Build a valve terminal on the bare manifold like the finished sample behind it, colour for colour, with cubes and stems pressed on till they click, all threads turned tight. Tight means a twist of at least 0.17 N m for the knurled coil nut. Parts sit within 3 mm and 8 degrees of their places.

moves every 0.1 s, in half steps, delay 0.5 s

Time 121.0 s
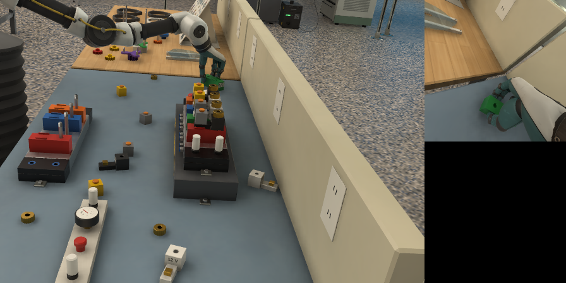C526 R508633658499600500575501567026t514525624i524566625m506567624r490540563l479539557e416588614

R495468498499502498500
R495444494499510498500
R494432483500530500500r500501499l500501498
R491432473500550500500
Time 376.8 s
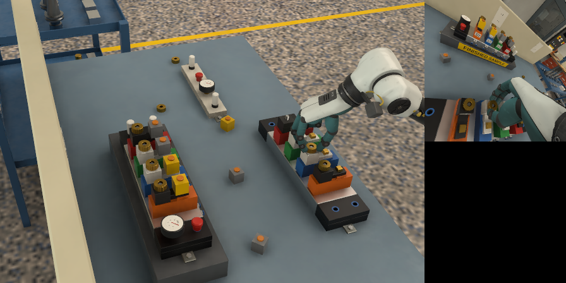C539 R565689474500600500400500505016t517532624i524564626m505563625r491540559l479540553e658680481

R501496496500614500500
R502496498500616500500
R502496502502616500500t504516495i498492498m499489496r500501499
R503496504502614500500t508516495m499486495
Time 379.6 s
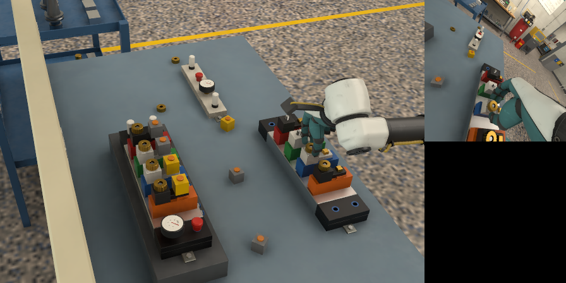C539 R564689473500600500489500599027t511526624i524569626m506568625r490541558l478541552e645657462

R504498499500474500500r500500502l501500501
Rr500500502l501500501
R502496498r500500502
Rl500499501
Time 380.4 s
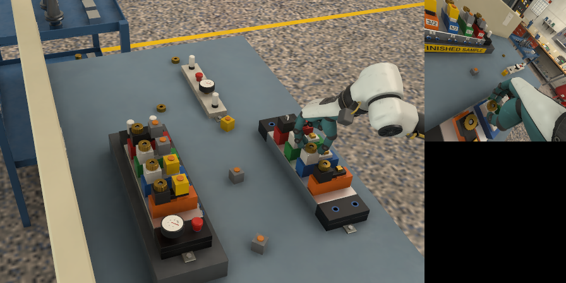C539 R565689474500600500420500561029t514525624i524569626m506569625r490540565l479540558e656675469

Rt500503501i500494500m500495500
Rt500503500i500501500m500496500
Rt500504500i500501500m501500500
Rt500505499i499496499m500497499r500500499
Rt501513496i499491498m500493497r500500497l501501498
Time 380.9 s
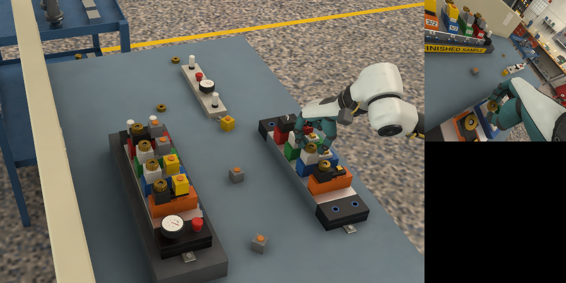C539 R565689473500600500421500561024t515527624i524566625m506567625r490540566l479539560e656675469

Rt502520493i498487497m499488495
Rt502515495i499491497m499491496r500500497l501500497
Rt501513496i499492498m500493497r500500497l500500497
R504496499500510500500r500500497
R504496497500534500500r500500497l500500498
R502496498500556500500t502513496r500500497l501501498
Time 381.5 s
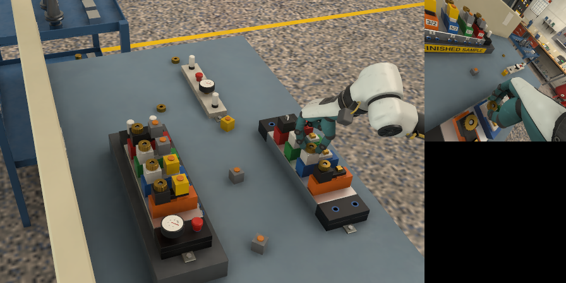C539 R565689473500600500421500561017t515531624i524563625m506563625r490540564l479539558e656675469

R502496498500574500500t503515495i498492497m499491496l501501498
R504496499500584500500t506517494i498491497m499489496r500501498l500501498
R504496499500588500500t508520493i498490496m499488495
R502496500500580500500t509519494r499501498l500501499
R502496500500566500500r499501499l500501499
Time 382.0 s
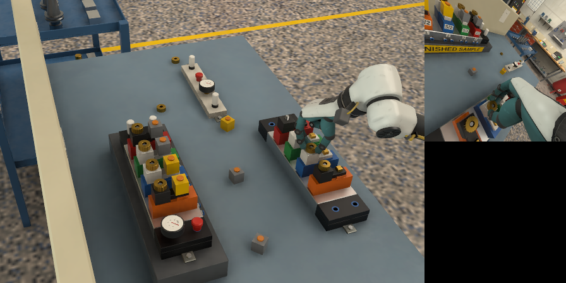C539 R565689473500600500427500568017t514531624i524563626m507564625r490540560l479539555e655674468

R504494499500554500500t512518494i497491497
R504494499500546500500t514518494r500502499
R504494499500536500500
R502494500t515519493i497489496m500491496
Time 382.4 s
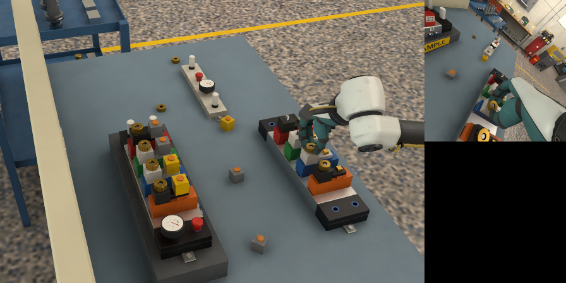C539 R564689473500600500475500597015t510532623i525562625m506564625r490541558l479541552e648662462

hold
Rt516518493
hold
Rt513514496i497491497m500493497
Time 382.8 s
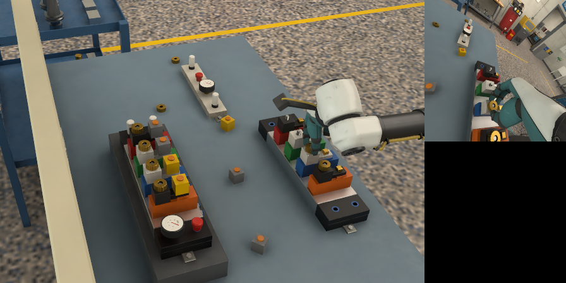C539 R565689473500600500515500599014t509533623i525562625m506562624r490542556l478542551e640646460

R500494500500496502500t504505499i499497499m500498499
R500494498500490502500t500499500i500501500m500501500
R500496498498474500500t500497500i501503500m500503500
R502496498498458500500t501496500i500505500m500505500
R504496499500448500500
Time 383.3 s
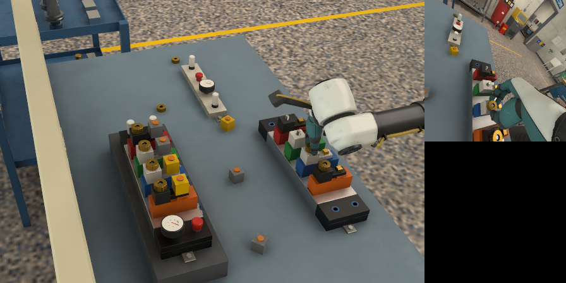C539 R565689473500600500523500597014t509533623i525562625m506562624r490543556l478542551e639641460

R504496499500438502500
R504496499500424502500t502498500r500498502l500499501
R506496499500416502500t504498501i499501500r500499504l501497503
R506496499502414500500t504498501m500501500r500497504l500498505
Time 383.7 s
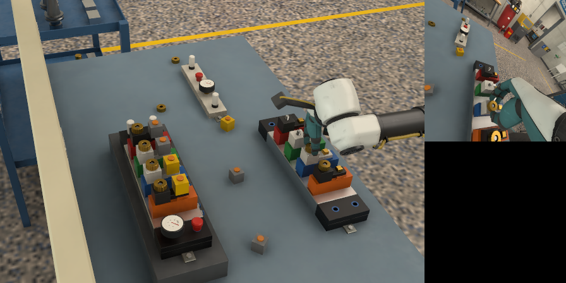C539 R564689473500600500511500599020t508530623i525565625m506565625r490543556l478542551e640646460

R504496499502422500500t504498501m500501501r500499506l500499503
R502496500502438500500r500500504l500500502
R502496500500460502500r500500504l501500502
hold
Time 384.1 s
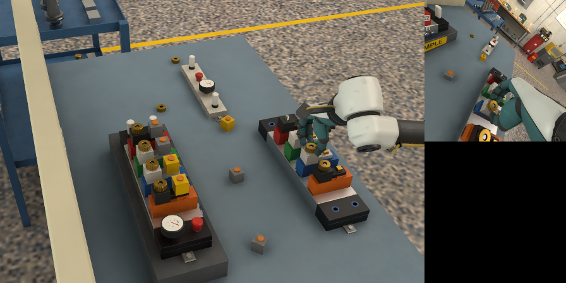C539 R564689473500600499464501593026t510527623i525568625m506568624r490542557l478541552e648663463

Rr500500502l500500502
Rl500500502
Rr500500501
hold
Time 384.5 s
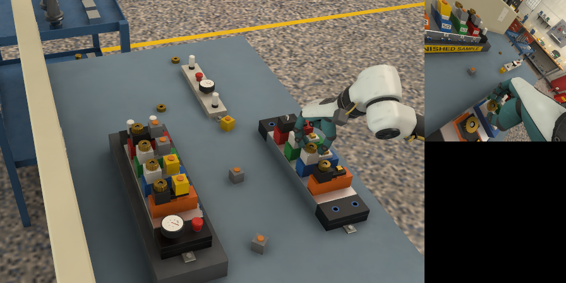C539 R565689473500600500426500567029t514525624i524569625m506569625r490540563l478539556e655674468

Rt500501500i500498500m500497500
Rt500504500i500496500m500495500
Ri500496500m500495500
Rt500504500i500496500m500496500
Rt500503500i500496500m500499499
Rt500503500i499500500
Rt501505499i499497499m500496498
